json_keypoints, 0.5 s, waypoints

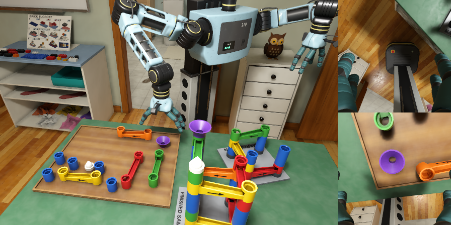R 231 -469 110, 1 0 -100, -77 -64 -1, 112, tips 18 -82 121, 19 82 121, -19 82 121, -19 -82 121. L 423 102 305, 0 0 -100, 0 -100 0, 112, tips 19 66 131, 19 -66 131, -19 -66 131, -19 66 131. Base. Camera 867 -847 661, -70 45 -55, 54 84 1
{"right": {"points": [229.6, -469.6, 230.2, 281.6, -427.2, 110.9, 180.4, -511.4, 109.6], "thumb": [18.5, -82.1, 120.8], "index": [18.6, 82.0, 121.2], "middle": [-18.6, 82.0, 121.2], "ring": [-18.6, -81.8, 121.4]}, "left": {"points": [423.2, 101.5, 425.0, 422.9, 35.8, 304.9, 422.8, 167.5, 305.0], "thumb": [18.6, 66.1, 131.0], "index": [18.6, -66.1, 131.0], "middle": [-18.6, -66.1, 131.0], "ring": [-18.6, 66.1, 131.0]}, "base": [0.0, 0.0, 0.000]}

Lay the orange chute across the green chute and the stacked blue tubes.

{"right": {"points": [142.9, -531.3, 200.2, 188.1, -484.0, 80.2, 98.8, -579.9, 80.3], "thumb": [18.5, -81.5, 121.5], "index": [18.6, 82.4, 120.9], "middle": [-18.6, 82.4, 121.0], "ring": [-18.6, -82.2, 121.1]}, "left": {"points": [423.3, 102.3, 425.3, 423.1, 36.4, 305.3, 423.1, 168.1, 305.3]}}
